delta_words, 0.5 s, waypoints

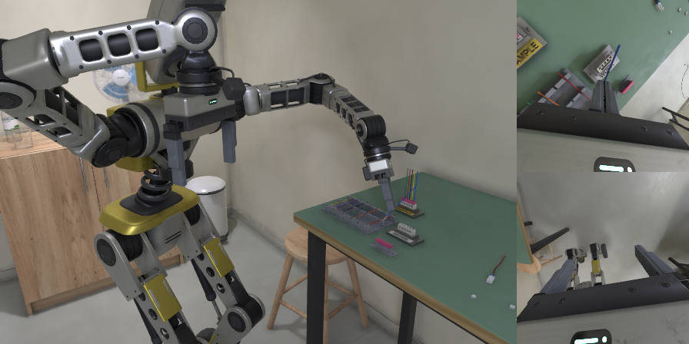R -91 221 627, 0 100 0, -57 0 -82, 110. L 326 460 957, 19 89 -41, -38 -32 -87, 1. Base. Camera 534, -1 35 94, 100 3 0

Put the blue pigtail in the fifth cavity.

R up 1 L right 17 up 6 near 14 tipnear 4 cw 13 tipright 17 close 1 B500500500
